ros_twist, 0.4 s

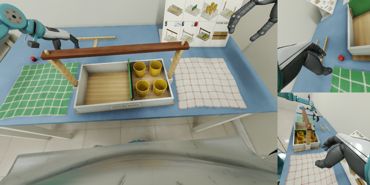R 462 -380 266, -32 27 -91, 65 76 0, 52, tips 15 13 124, 21 80 125, 4 80 125. L 616 304 101, 3 6 -100, -69 72 3, 50, tips 15 -14 125, 21 -79 126, 4 -79 126. Base. Camera 145 -5 492, 47 -4 -88, -8 -100 0

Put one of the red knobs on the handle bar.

right_twist: {linear: {x: 0.000, y: 0.000, z: 0.000}, angular: {x: 0.00, y: 0.00, z: 0.00}}
right_gripper: {position: 0.052}
right_thumb: {thumb_x: 0.000, thumb_y: 0.000, thumb_z: 0.000}
right_index: {index_x: 0.000, index_y: 0.000, index_z: 0.000}
right_middle: {middle_x: 0.000, middle_y: 0.000, middle_z: 0.000}
left_twist: {linear: {x: -0.024, y: -0.040, z: 0.000}, angular: {x: -0.09, y: 0.08, z: -0.51}}
left_gripper: {position: 0.050}
left_thumb: {thumb_x: 0.000, thumb_y: 0.000, thumb_z: 0.000}
left_index: {index_x: 0.000, index_y: 0.000, index_z: 0.000}
left_middle: {middle_x: 0.000, middle_y: 0.000, middle_z: 0.000}
cmd_vel: {linear: {x: 0.000, y: 0.000}, angular: {z: 0.000}}
